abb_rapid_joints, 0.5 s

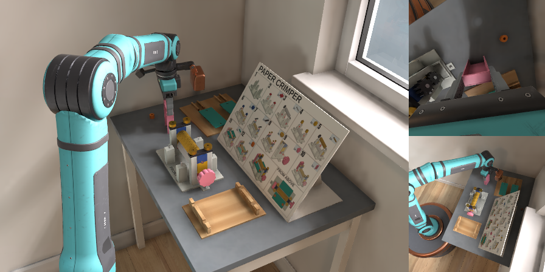R joints -35 10 101 0 69 63, 624 387 95, 0 0 -100, 48 88 0, 53. Camera -136 -617 903, 54 59 -60, 73 -68 0
MoveAbsJ [-34.5,10.4,100.6,0.0,68.7,63.2], vmax, fine, tool0;
g_MoveTo 53.4;

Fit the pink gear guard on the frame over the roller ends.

MoveAbsJ [-34.3,9.1,98.5,0.0,72.1,53.8], vmax, fine, tool0;
g_MoveTo 43.4;
